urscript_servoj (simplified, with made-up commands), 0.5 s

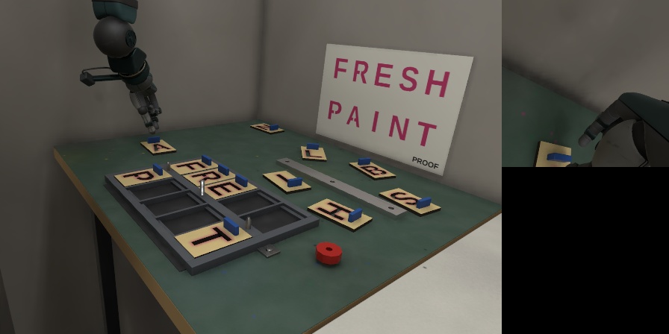R joints 10 78 110 -48 -25, 500 -77 48, 4 -27 -96, 99 17 0, 14, tips 15 26 125, 15 68 126, 6 43 74. Torso joints 914. Base. Camera -320 -415 285, 93 11 -36, 14 -99 5
servoj([0.1718, 1.3681, 1.9159, -0.8342, -0.4366])
rq_move(217)
set_thumb([0.015, 0.026, 0.125])
set_index([0.015, 0.068, 0.126])
set_middle([0.006, 0.043, 0.074])
set_torso([0.914])
set_base([0.000, 0.000, 0.0000])

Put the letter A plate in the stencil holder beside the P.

servoj([0.1676, 1.3721, 1.9155, -0.8408, -0.4416])
set_thumb([0.015, 0.027, 0.125])
set_index([0.015, 0.067, 0.126])
set_base([0.000, 0.000, 0.0001])
